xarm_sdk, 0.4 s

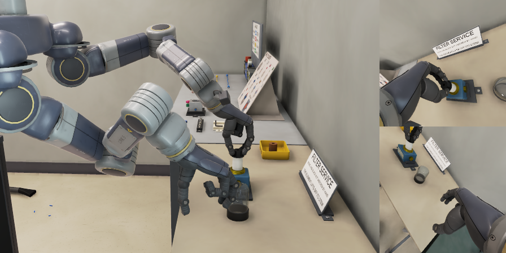R 442 -200 123, 1 1 -100, 93 38 1, 66, tips 15 6 124, 24 87 125, 6 88 125, -10 40 66, -22 39 60. L 546 112 122, 0 1 -100, -94 -35 0, 17, tips 15 -30 124, 24 -62 125, 6 -62 125, -10 -41 58, -21 -40 53. Base. Camera 401 -906 491, 2 96 -28, 100 -2 -1
right.set_servo_cartesian([441.7, -199.8, 123.2, 179.5, -0.2, 112.2])
right.set_gripper_position(588)
right.move_thumb(14.7, 5.9, 124.2)
right.move_index(24.0, 87.1, 125.5)
right.move_middle(6.0, 87.5, 125.3)
right.move_ring(-9.8, 40.3, 66.1)
right.move_little(-21.6, 39.2, 59.6)
left.set_servo_cartesian([546.2, 111.6, 121.5, -180.0, 0.4, -69.3])
left.set_gripper_position(147)
left.move_thumb(15.1, -30.0, 124.1)
left.move_index(24.0, -61.6, 125.5)
left.move_middle(6.4, -61.7, 124.8)
left.move_ring(-9.6, -40.9, 58.0)
left.move_little(-21.4, -40.3, 52.8)
base.move(0.0, 0.0, 0.0)

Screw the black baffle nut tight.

right.set_servo_cartesian([441.9, -199.5, 123.2, 179.6, -0.1, 112.2])
right.set_gripper_position(589)
right.move_thumb(14.8, 6.0, 124.2)
right.move_index(24.0, 87.3, 125.5)
right.move_middle(6.0, 87.7, 125.3)
right.move_ring(-9.9, 40.2, 65.6)
right.move_little(-21.2, 38.6, 58.8)
left.set_servo_cartesian([546.2, 111.8, 120.7, -180.3, -0.1, -112.6])
left.set_gripper_position(18)
left.move_thumb(15.5, -42.4, 120.7)
left.move_index(22.5, -54.6, 123.3)
left.move_middle(6.4, -58.2, 123.2)
left.move_ring(-10.5, -42.2, 56.2)
left.move_little(-21.3, -41.0, 51.2)
